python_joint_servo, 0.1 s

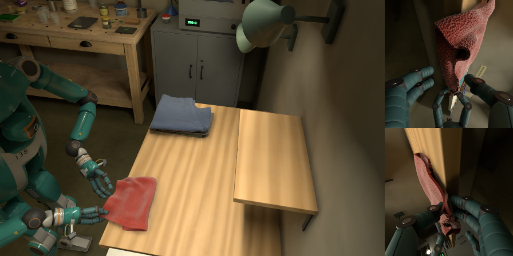R joints 9 35 -36 116 2 -30 -138, 443 -94 808, 78 49 -39, -45 0 -90, 4, tips 0 -10 143, 12 10 144, -12 12 145. L joints 32 39 -70 117 -27 -50 -94, 413 8 810, 79 -48 -39, 44 -1 90, 52, tips 0 35 145, 12 -34 147, -12 -34 147. Torso joints 486. Base. Camera 865 -614 1783, -13 74 -66, 98 20 3
right.servo_j([0.153, 0.618, -0.632, 2.019, 0.042, -0.516, -2.407])
right.gripper.move(0.004)
right.move_thumb(0.000, -0.010, 0.143)
right.move_index(0.012, 0.010, 0.144)
right.move_middle(-0.012, 0.012, 0.145)
left.servo_j([0.553, 0.678, -1.223, 2.050, -0.477, -0.880, -1.634])
left.gripper.move(0.052)
left.move_thumb(0.000, 0.035, 0.145)
left.move_index(0.012, -0.034, 0.147)
left.move_middle(-0.012, -0.034, 0.147)
torso.move(0.486)
base.move(0.000, 0.000, 0.000)

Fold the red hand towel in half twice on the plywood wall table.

right.servo_j([0.152, 0.616, -0.633, 2.018, 0.040, -0.516, -2.407])
right.gripper.move(0.000)
right.move_thumb(0.000, 0.007, 0.134)
right.move_index(0.012, -0.004, 0.138)
right.move_middle(-0.012, -0.003, 0.138)
left.move_thumb(0.000, 0.036, 0.145)
left.move_index(0.012, -0.033, 0.147)
